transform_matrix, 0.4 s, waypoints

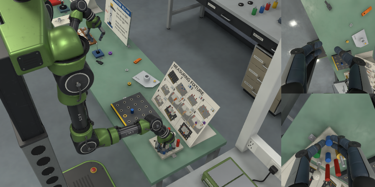R 459 -281 49, 0 0 -100, -79 61 0, 11, tips 0 -14 145, 12 14 147, -12 14 147. L 421 459 330, 0 0 -100, 90 -43 0, 32, tips 0 25 146, 12 -24 147, -12 -24 146. Base. Camera -75 -942 1367, 35 60 -72, 86 -50 0
right matrix: -0.609 -0.793 -0.004 0.459 -0.793 0.609 -0.001 -0.281 0.003 0.002 -1.000 0.049; gripper: 0.011; thumb: 0.000 -0.014 0.145; index: 0.012 0.014 0.147; middle: -0.012 0.014 0.147
left matrix: 0.427 0.904 0.001 0.421 0.904 -0.427 0.003 0.459 0.004 0.000 -1.000 0.330; gripper: 0.032; thumb: 0.000 0.025 0.146; index: 0.012 -0.024 0.147; middle: -0.012 -0.024 0.146
base: 0.000 0.000 0.000

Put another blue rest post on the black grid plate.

right matrix: -0.609 -0.793 -0.004 0.459 -0.793 0.609 0.000 -0.281 0.002 0.003 -1.000 0.079; gripper: 0.000; thumb: 0.000 -0.003 0.140; index: 0.012 0.003 0.142; middle: -0.012 0.003 0.142
left matrix: 0.427 0.904 0.002 0.421 0.904 -0.427 0.006 0.459 0.007 -0.001 -1.000 0.330; index: 0.012 -0.024 0.146
